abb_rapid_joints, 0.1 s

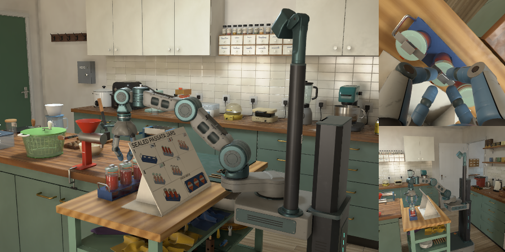R joints -40 27 40 48 -11 91 116, 654 227 160, 1 0 -100, -4 -100 0, 29, tips 0 -23 157, 24 0 157, 0 24 157, -24 0 157. Torso joints 579. Base. Camera -436 1493 578, 51 -84 -17, -86 -52 1
MoveAbsJ [-39.7,26.8,40.1,48.4,-10.8,91.3,116.2], vmax, fine, tool0;
g_MoveTo 28.5;
Set_thumb [0.0,-23.3,157.0];
Set_index [23.6,0.0,156.9];
Set_middle [0.0,24.2,157.2];
Set_ring [-23.7,0.0,157.0];
Set_torso [578.6];
Set_base [0.0,0.0,0.0];

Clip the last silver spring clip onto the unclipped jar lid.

MoveAbsJ [-30.2,13.0,37.1,46.1,-2.0,96.5,111.8], vmax, fine, tool0;
g_MoveTo 35.9;
Set_thumb [0.0,-27.7,157.8];
Set_index [27.0,0.0,157.7];
Set_middle [0.0,27.2,157.2];
Set_ring [-27.1,0.0,157.9];
